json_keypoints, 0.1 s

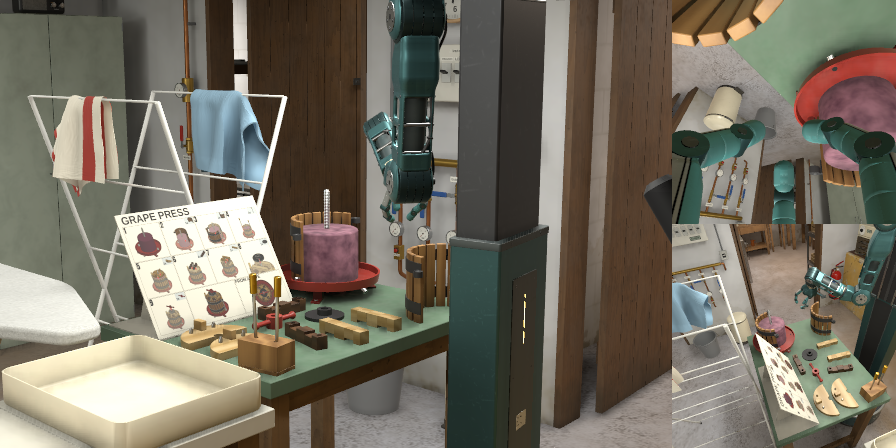R 292 -298 233, 32 -37 -87, 92 33 20, 37, tips 0 -27 152, 23 13 153, -23 13 152. Base. Camera -900 1703 621, 56 -81 -18, -82 -57 0
{"arm": {"points": [253.8, -253.9, 337.4, 266.1, -307.3, 226.8, 318.7, -288.6, 238.4], "thumb": [0.0, -27.0, 152.4], "index": [23.2, 13.4, 152.7], "middle": [-23.0, 13.3, 152.4]}, "base": [0.0, 0.0, 0.000]}

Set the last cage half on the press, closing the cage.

{"arm": {"points": [233.3, -259.2, 342.0, 239.7, -299.5, 225.6, 287.5, -269.3, 231.7], "thumb": [0.0, -26.5, 152.8], "index": [22.3, 13.2, 152.6], "middle": [-22.9, 13.6, 152.3]}, "base": [-0.1, 0.0, 0.000]}
